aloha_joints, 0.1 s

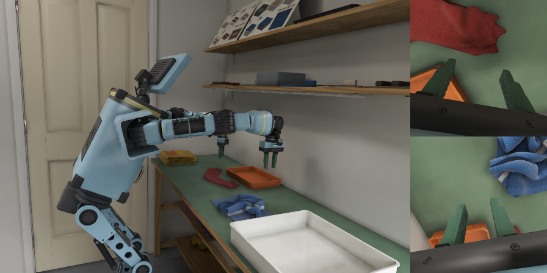R joints 129 29 -112 50 -72 87 -72, 659 -324 982, -1 0 -100, -100 -1 1, 34. L joints 119 18 -108 43 -70 81 -14, 670 218 901, -4 -8 -100, 59 80 -9, 66. Torso joints 411. Base. Camera -155 -1409 1341, 39 90 -17, 92 -39 4
[2.082, 0.313, -1.893, 0.749, -1.221, 1.413, -0.240, 0.60, 2.256, 0.513, -1.947, 0.875, -1.248, 1.514, -1.265, 0.31, 0.411, 0.000, 0.000, 0.000]

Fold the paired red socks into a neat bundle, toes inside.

[2.077, 0.326, -1.895, 0.767, -1.225, 1.403, -0.240, 0.60, 2.257, 0.512, -1.948, 0.876, -1.249, 1.513, -1.261, 0.31, 0.411, 0.000, 0.000, 0.000]
